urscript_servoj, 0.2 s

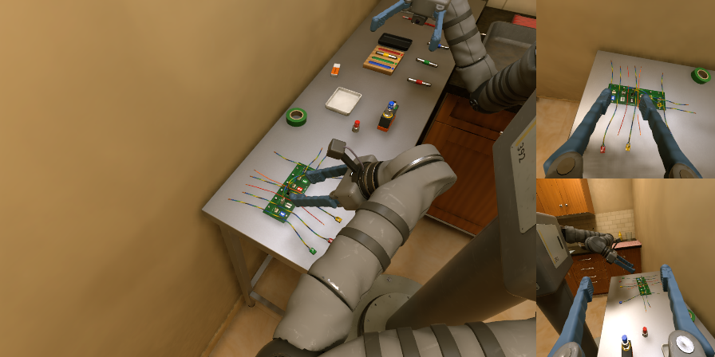R joints -4 34 50 119 -90 123 -88, 318 -348 1137, 27 96 -7, 96 -27 5, 124. L joints 72 26 -91 141 70 -127 -43, 438 15 971, 71 -18 -68, -24 -97 0, 53. Camera 364 403 1539, 23 -55 -80, -94 -33 -4
servoj([-0.0781, 0.6017, 0.8792, 2.0765, -1.5781, 2.1427, -1.5338]) # right
rq_move(0) # right
servoj([1.2621, 0.4555, -1.5899, 2.4535, 1.2293, -2.2189, -0.7461]) # left
rq_move(146) # left

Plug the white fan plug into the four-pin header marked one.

servoj([1.2921, 0.4486, -1.5713, 2.4719, 1.3000, -2.2598, -0.7081]) # left
rq_move(104) # left
